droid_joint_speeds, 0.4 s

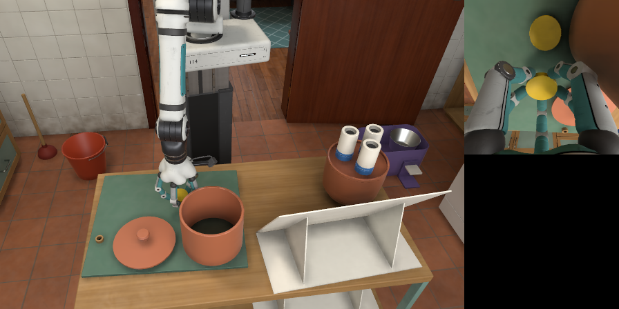R joints 22 45 112 0 22 39, 498 -174 71, 0 -1 -100, 50 -87 1, 44, tips 0 -29 147, 27 -9 146, 18 24 146, -18 25 146, -29 -10 146. Torso joints 855. Base. Camera 1265 -246 922, -71 21 -67, 28 96 1

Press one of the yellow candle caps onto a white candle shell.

[0.00, -0.19, 0.07, 0.00, 0.13, 0.00, 0.82, 0.000, 0.000, 0.000, 0.000, 0.000, 0.000, 0.000, 0.000, 0.000, 0.000, 0.000, 0.000, 0.000, 0.000, 0.000, 0.000, 0.000, 0.000, 0.000]
